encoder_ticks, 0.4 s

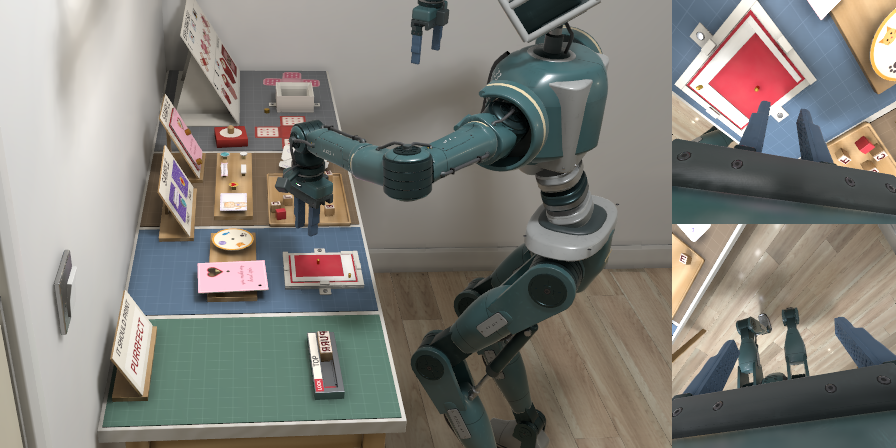R joints 122 42 -93 108 -61 100 -111, 382 -153 304, 0 0 -100, 0 -100 0, 110. L joints 117 82 -125 111 90 -81 98, 380 416 84, 0 1 -100, 94 -33 0, 32. Torso joints 350. Base. Camera -454 1845 1069, 41 -76 -51, -87 -49 4
3436,2523,990,3282,1350,3182,780,110,3380,2981,623,3307,3074,1125,3167,32,350,0,0,2048

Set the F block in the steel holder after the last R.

3436,2523,990,3282,1350,3182,780,110,3299,2763,665,3232,3134,1201,3114,32,350,0,0,2048
